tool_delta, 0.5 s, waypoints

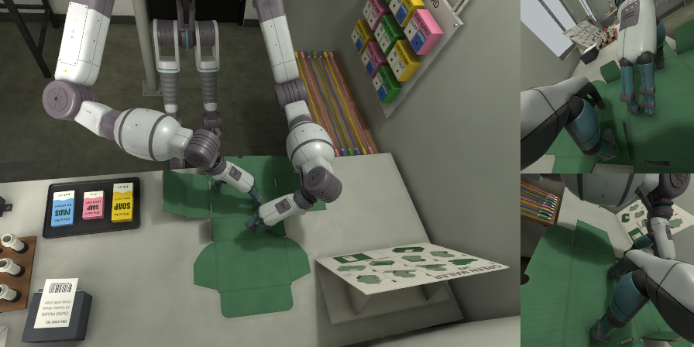R 82 984 486, 2 100 -2, 94 -3 -35, 119, tips 22 -12 151, 30 129 154, 6 131 154. L 173 974 377, -8 99 -6, 88 10 46, 32, tips 23 -22 135, 24 -94 137, 8 -54 93. Base. Camera 1005, 14 86 50, 99 -16 0

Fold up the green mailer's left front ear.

R501500515504502501499t502504501i500500500m500504500 L485557431501501500499t500500500i500500500m500500500 B500500500
